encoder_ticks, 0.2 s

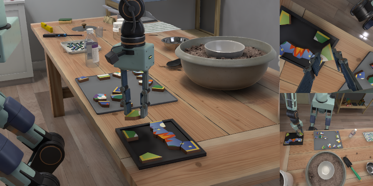R joints 34 46 12 111 -21 25 -63, 447 -180 72, 0 0 -100, -84 54 0, 38. Torso joints 270. Base. Camera 358 -1178 510, 9 93 -37, 99 -11 -3
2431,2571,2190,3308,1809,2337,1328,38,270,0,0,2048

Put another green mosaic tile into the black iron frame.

2536,2610,2245,3248,1737,2381,1112,30,270,0,0,2048
